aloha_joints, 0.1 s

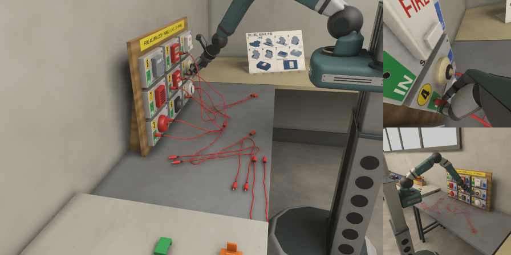R joints 15 53 94 -6 92, 726 -142 1008, 66 45 -61, 15 -86 -48, 1, tips 15 36 124, 16 59 126, 7 45 63. Torso joints 796. Base. Camera 155 1236 1442, 34 -83 -45, -93 -36 -4
[0.259, 0.922, 1.633, -0.099, 1.599, 0.01, 0.015, 0.036, 0.124, 0.016, 0.059, 0.126, 0.007, 0.045, 0.063, 0.796, 0.000, 0.000, 0.000]

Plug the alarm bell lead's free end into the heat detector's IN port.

[0.257, 0.926, 1.602, -0.038, 1.599, 0.00, 0.017, 0.048, 0.120, 0.018, 0.045, 0.121, 0.007, 0.045, 0.063, 0.796, 0.000, 0.000, 0.000]
